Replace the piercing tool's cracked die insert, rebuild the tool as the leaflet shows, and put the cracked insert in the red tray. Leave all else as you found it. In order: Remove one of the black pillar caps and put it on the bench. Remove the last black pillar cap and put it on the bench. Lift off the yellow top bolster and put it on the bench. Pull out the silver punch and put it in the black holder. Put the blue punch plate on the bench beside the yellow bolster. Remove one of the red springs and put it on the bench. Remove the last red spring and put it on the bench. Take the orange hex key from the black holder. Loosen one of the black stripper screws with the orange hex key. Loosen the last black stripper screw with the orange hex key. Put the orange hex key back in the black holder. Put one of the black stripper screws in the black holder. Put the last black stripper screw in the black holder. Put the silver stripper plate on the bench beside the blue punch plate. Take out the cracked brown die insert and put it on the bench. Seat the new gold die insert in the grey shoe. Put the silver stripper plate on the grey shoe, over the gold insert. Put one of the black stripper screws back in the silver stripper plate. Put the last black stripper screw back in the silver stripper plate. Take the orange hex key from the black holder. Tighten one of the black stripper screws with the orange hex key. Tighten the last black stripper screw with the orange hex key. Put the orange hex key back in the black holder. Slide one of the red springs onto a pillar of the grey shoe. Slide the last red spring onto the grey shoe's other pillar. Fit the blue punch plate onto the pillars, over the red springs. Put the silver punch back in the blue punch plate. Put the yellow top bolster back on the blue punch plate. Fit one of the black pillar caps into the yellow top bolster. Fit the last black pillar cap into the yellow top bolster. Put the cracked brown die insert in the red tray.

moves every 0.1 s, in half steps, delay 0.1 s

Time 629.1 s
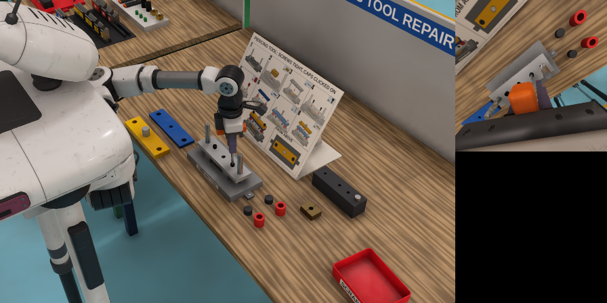C541 R503755541502600501516501401021e414710556

R497472501499494502500
R497472501499464502500
R498484499500430500500
R501492498500404500500
R501492498500390500500
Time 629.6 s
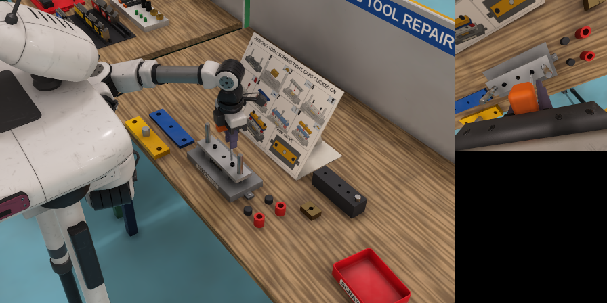C541 R502751541501600502555501416021e414705555

R501490498498382499500
R498490499498380499500
R498492499498380499500
R501492498500380500500
R501492498500380500500
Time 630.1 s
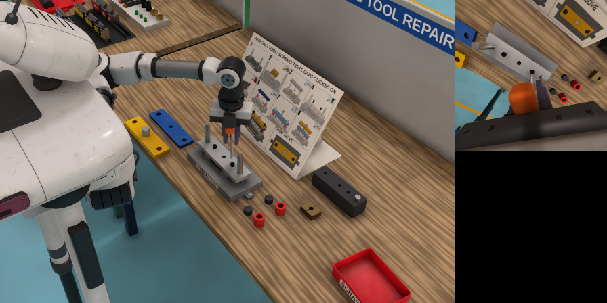C541 R502749541500600501600500505021e414697554

R501494498498380499500
R500498500498380499500
R502500501498380499500
R503500499500382500500
R503500499500382500500e501488496
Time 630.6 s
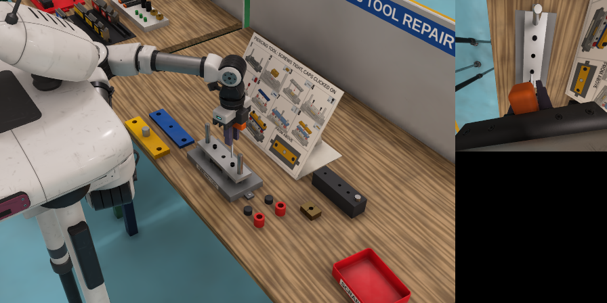C541 R502748541499600500554501584021e414689552

R502498501500380500500e498496499
R502500501498380499500e497496498
R499498502500380500500e498498499
R500500500500380500500e497498498
R502500501500380500500e498510503
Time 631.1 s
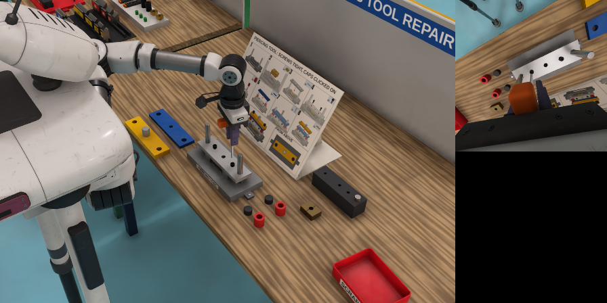C541 R503748541500600499444501583021e414687551

R502500501500380500500e500500500
R500500500500382500500e498498499
R499500502500382500500e496498499
R499500502500380500500e497496498
R499498502500382500500e499506502
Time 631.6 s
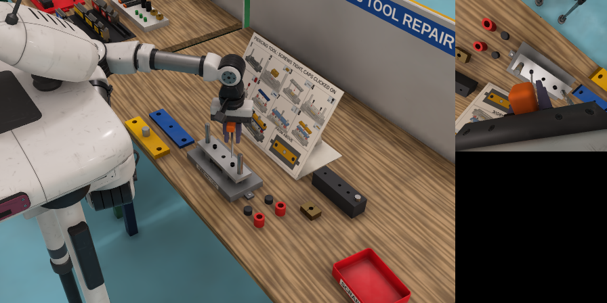C541 R503748541501600499400501493021e413687550

R499500502500392500500
R499500502500408500500
R500500500500444500500
R500498500500478500500
R500500500
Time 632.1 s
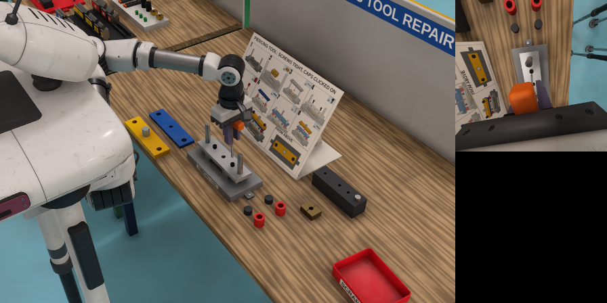C541 R503748541501600500424501435021e413684549

Re498508503
hold
hold
hold
R500514500498496499500
R500528500498494499500
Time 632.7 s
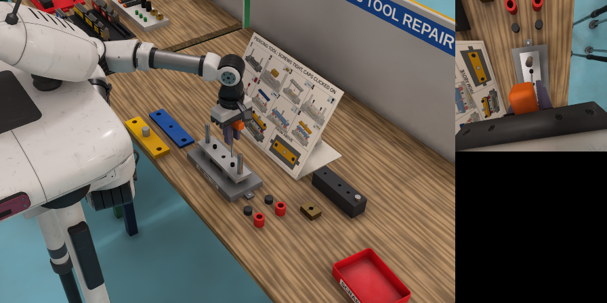C541 R503748541501600500424501435021e413685550

R500532500
R501526498
R501520498
R500514500
R500508500
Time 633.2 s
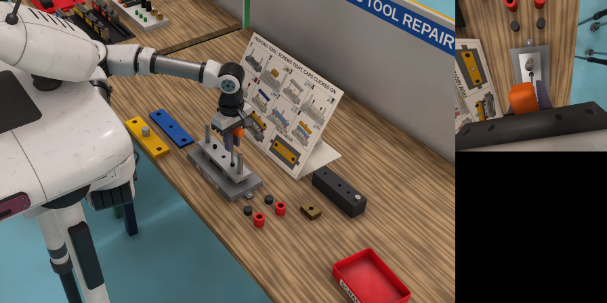C541 R503755541502600500426501433021e413688551

R500504500500506500500
R500502500500536500500
R500502500500570500500
R500504500500600500500
R499504497502616501500
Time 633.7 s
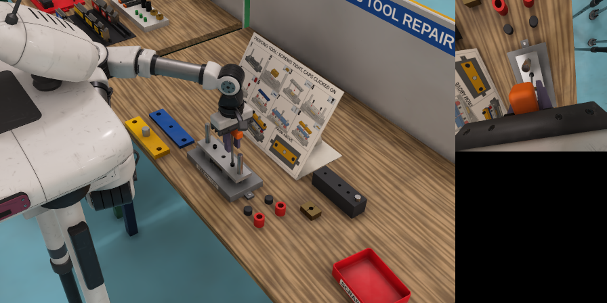C541 R503755541502600499408501460021e413691552

R499504497502624501500
R499504497500624500500
R498504499499624502500e505542511
R498504499499624502500
R499504497499624502500
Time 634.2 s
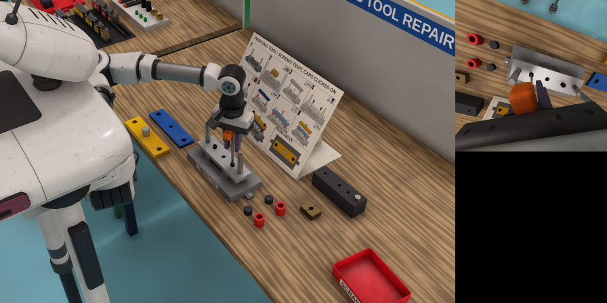C541 R503755541500600500421501561021e414700554

R499504497499624502500
R497504498499626502500
R497504498499626502500
R497504498499624502500
R497504498499622502500
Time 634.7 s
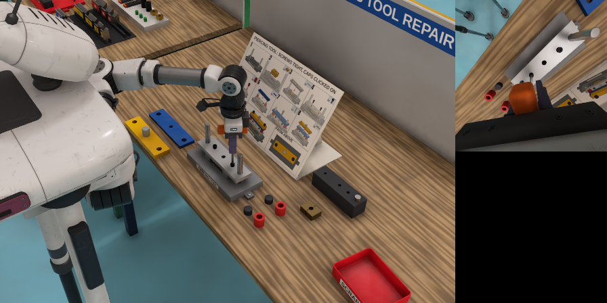C541 R503756541500600500506500600021e415704555

R497504498499614502500
R497504498499600502500
R497504498501580503500
R497504498501566503500
R497504498500558500500
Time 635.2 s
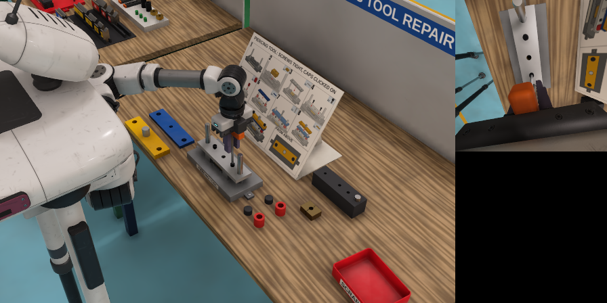C541 R503755541500600501584500555021e415709556

R497504498500558500500
R497504498502558501500
R497504498502554501500e495478497
R497504498502538501500
R497504498502522501500
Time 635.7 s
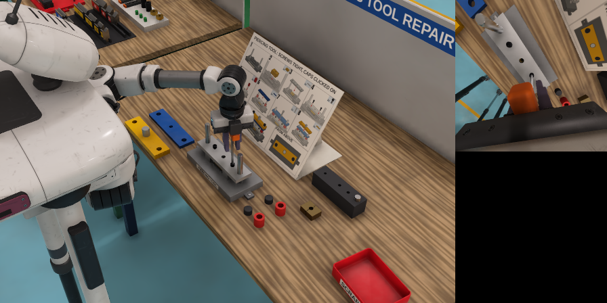C541 R503755541500600501598500520022e415708556

hold
hold
R498504496500482500500
R498504496500460500500
R497504498502464501500
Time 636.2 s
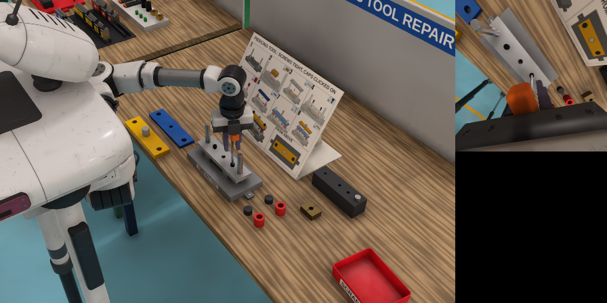C541 R503755541500600501597500523021e415706555

hold
R497504501499496502500
hold
hold
hold
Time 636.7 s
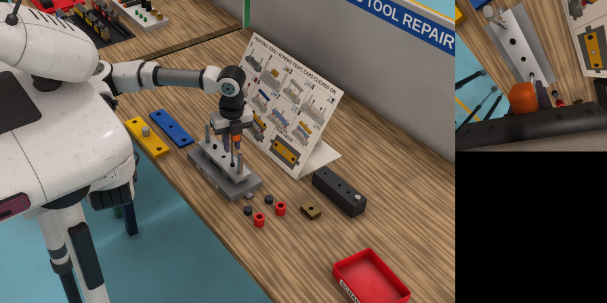C541 R502756541500600501594499534021e414706555

R498488499
R498472499501494503500
R499470502499462502500
R498478503500428500500
R496484509500398500500
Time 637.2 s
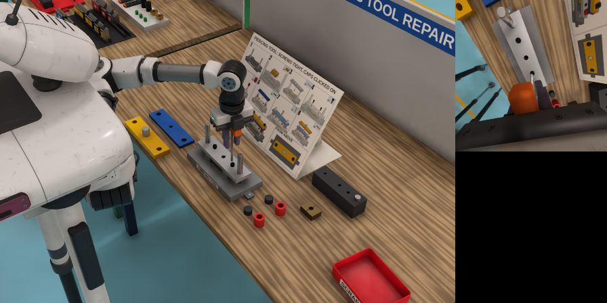C541 R502751541499600500587500550021e415703555

R493484514500384500500
R488484521498378499500
R485484526498376499500
R482488529500376500500
R481494531500376500500
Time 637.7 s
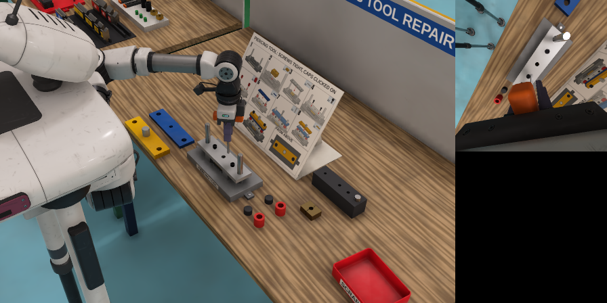C541 R499747546499600499491501600021e410692551

R480498532500376500500
R479500534500376500500
R478500536501376498500e477496491
R479500534500376500500e475506495
R481500531498376499500e478498492
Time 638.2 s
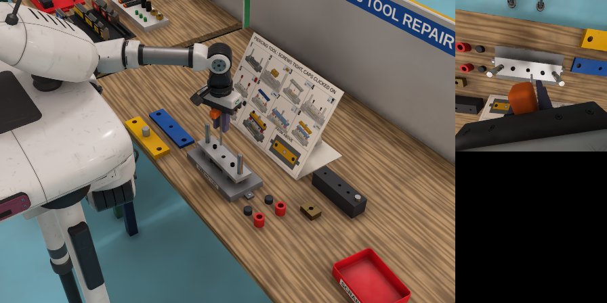C541 R494747555501600499408501538021e404688548

R481500528500376500500e480502494
R484498523500376500500e485498494
R486500520500378500500e488504496
R491500513500388500500e494504498
R495500507500404500500e497498498
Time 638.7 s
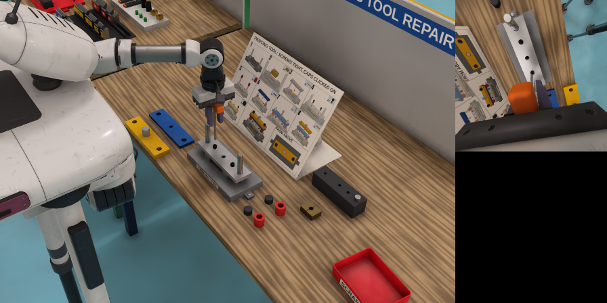C541 R490747560502600500422502438021e400688547

R498498503500442500500
hold
R500500500500496500500
hold
hold
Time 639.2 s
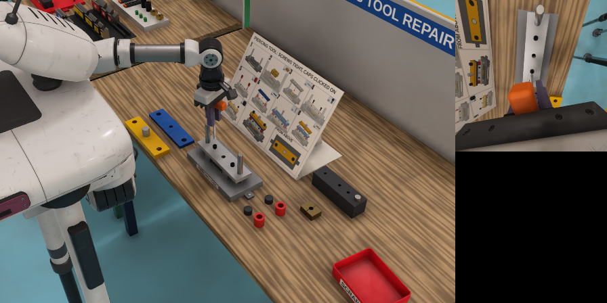C541 R490747561502600501441501419021e400686546

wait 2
R498514499
R497528498498502499500
R498532499
R500528500
R500520500
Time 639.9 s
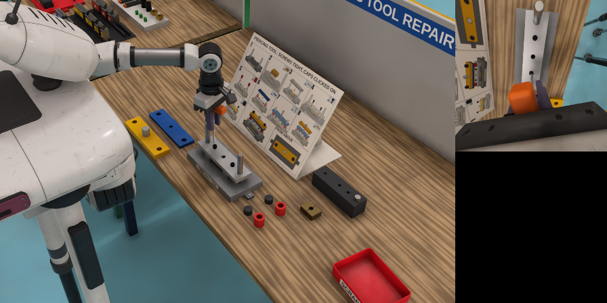C541 R489752561502600500440501420021e400689547

R500516500
hold
R500504500500506500500
R500502500500534500500
R500502500502568501500
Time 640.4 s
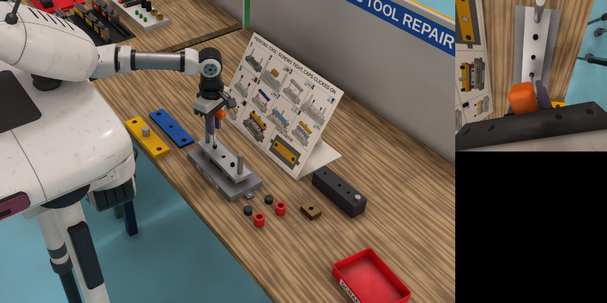C541 R489754561503600500437502422021e399690547

R500502500502598501500
R501502498500612500500
R501502498500618500500
R501502498500620500500
R499502497500620500500e506534509
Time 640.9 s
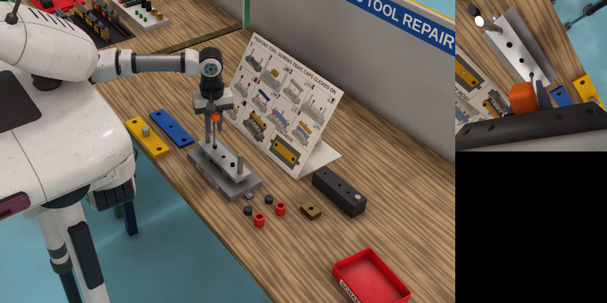C541 R490754560502600499400502500021e400697549

R499504497499620502500
R499502497499620502500
R498502496499620502500
R498502496500620500500
R498504496499620502500
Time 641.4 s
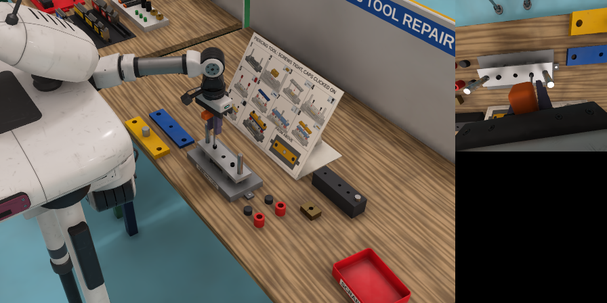C541 R490754560500600499441501581021e401702551

R497504498499620502500
R497504498499620502500
R497504498499620502500
R497504498498620503500
R497504498498622503500
